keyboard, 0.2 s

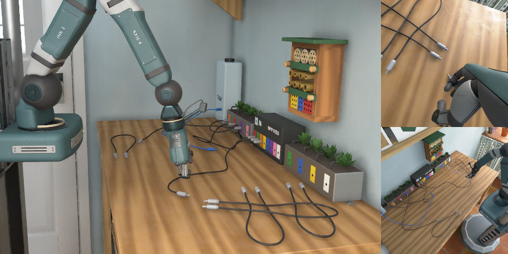R 5 414 1259, 29 77 57, -10 61 -78, 13, tips 17 27 106, 18 65 107, 6 44 72. Base. Camera 479, 0 22 97, 100 -2 0

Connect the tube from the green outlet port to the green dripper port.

> a2 f1 s3 i2 e6 j10 thumb 0 0 1 index -1 2 1 middle 0 0 2
